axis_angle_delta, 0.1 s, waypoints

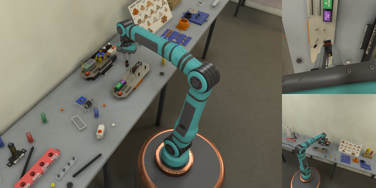R 449 -280 993, -9 11 -99, 99 -6 -9, 16. Camera 201 1031 2125, 8 -68 -73, -98 -17 6

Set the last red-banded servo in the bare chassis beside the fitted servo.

position: -2.4 -4.1 0.1; rotation: -0.06 0.21 -0.98 7.2; gripper: 1.0
